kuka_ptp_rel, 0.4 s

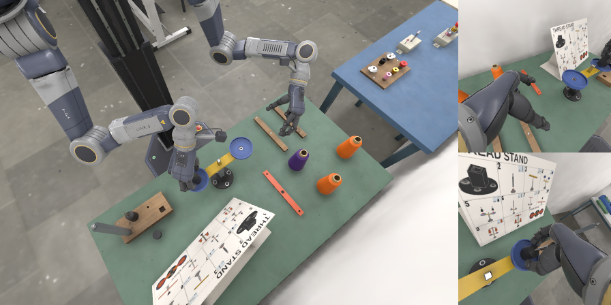R joints 12 34 -66 94 -3 -114 101, 451 -78 207, 0 8 -100, 60 -80 -6, 39, tips 15 20 124, 24 74 126, 7 74 125, -10 40 64, -22 40 57. L joints 53 21 -21 81 58 -93 -28, 455 274 202, -16 -59 -79, -96 26 0, 96, tips 15 11 124, 24 -103 125, 6 -104 125, -10 -40 66, -22 -39 60. Torso joints 692. Base. Camera 699 -112 900, -33 23 -92, 61 79 -1

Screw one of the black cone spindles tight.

R: PTP_REL {A1 28.44, A2 -1.46, A3 -21.97, A4 12.81, A5 4.97, A6 26.27, A7 -34.02}
R: GRIP(39.8)
R: SET_ring({ring_x 0.0, ring_y -0.3, ring_z 1.1})
L: PTP_REL {A1 -0.01, A2 0.04, A3 0.00, A4 -0.15, A5 0.01, A6 0.05, A7 -0.07}
